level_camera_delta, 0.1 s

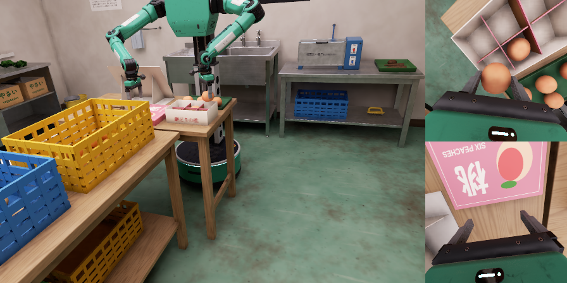R -516 525 1782, -1 100 0, -34 0 -94, 110. L -65 496 1669, -1 100 -1, -43 0 90, 67. Base. Camera 1435, -3 43 90, 100 7 0

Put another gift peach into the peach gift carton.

R500500500500500500501 L499504500500500500496 B500500500
